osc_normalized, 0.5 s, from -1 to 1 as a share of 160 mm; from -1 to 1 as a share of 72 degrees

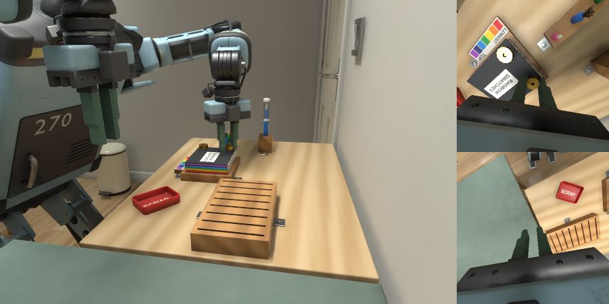R 414 -198 198, 0 1 -100, -2 100 1, 17. L 426 203 57, 0 0 -100, 66 75 0, 23. Base. Camera 755 -526 320, -39 86 -33, 91 40 -2

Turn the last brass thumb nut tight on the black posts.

[0.000, 0.000, 0.000, 0.000, 0.000, 0.000, 0.69, -0.001, 0.002, 0.000, 0.000, -0.001, -0.794, 0.79, 0.000, 0.000, 0.000]
